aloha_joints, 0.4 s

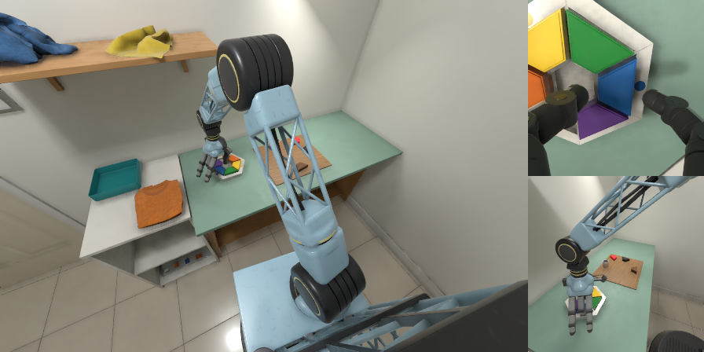R joints -15 35 2 96 1 49 -111, 723 205 64, -2 3 -100, -60 80 3, 57, tips 0 -41 176, 30 116 164, 0 39 178, -30 116 164. Torso joints 353. Camera 15 180 741, 63 -20 -75, -30 -95 0
[-0.264, 0.617, 0.033, 1.681, 0.016, 0.856, -1.934, 0.37, 0.000, -0.041, 0.176, 0.030, 0.116, 0.164, 0.000, 0.039, 0.178, -0.030, 0.116, 0.164, 0.353]

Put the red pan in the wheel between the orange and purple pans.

[-0.178, 0.582, -0.016, 1.666, 0.055, 0.911, -1.912, 0.35, 0.000, -0.040, 0.176, 0.030, 0.125, 0.157, 0.000, 0.037, 0.178, -0.030, 0.125, 0.157, 0.352]
